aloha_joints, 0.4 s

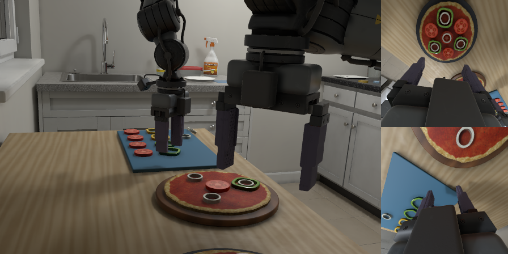R joints 72 35 -122 105 -52 -24 20, 336 -186 931, 0 0 -100, 69 72 0, 57. L joints -13 16 -11 123 38 -111 18, 333 279 1034, 0 0 -100, 64 -77 0, 94. Torso joints 725. Base. Camera 543 667 1180, -28 -93 -23, -96 28 4
[-0.225, 0.281, -0.190, 2.151, 0.667, -1.942, 0.311, 1.00, 1.265, 0.612, -2.130, 1.833, -0.905, -0.416, 0.345, 0.60, 0.725, 0.000, 0.000, 0.000]

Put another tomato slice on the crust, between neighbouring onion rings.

[-0.225, 0.281, -0.190, 2.148, 0.667, -1.939, 0.311, 1.00, 1.301, 0.788, -2.164, 1.749, -0.820, -0.310, 0.176, 0.60, 0.726, 0.000, 0.000, 0.000]
